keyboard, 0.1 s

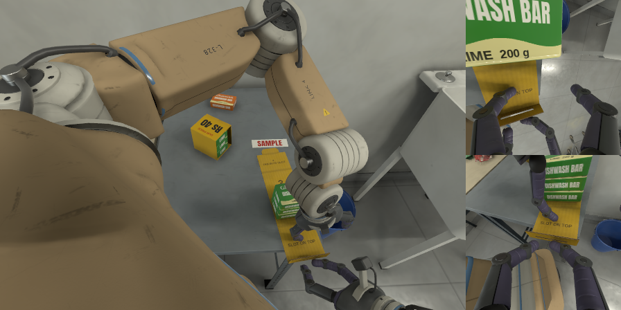R 173 549 120, -44 67 60, 89 24 39, 16, tips 0 -16 146, 0 17 148. L 211 540 198, 36 93 5, 92 -36 15, 92, tips 0 55 146, 0 -54 146. Base. Head 53 51. Camera 1376, 0 78 62, 100 0 0

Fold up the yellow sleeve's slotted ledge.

R> d1 f6 s2 x2 L> z7
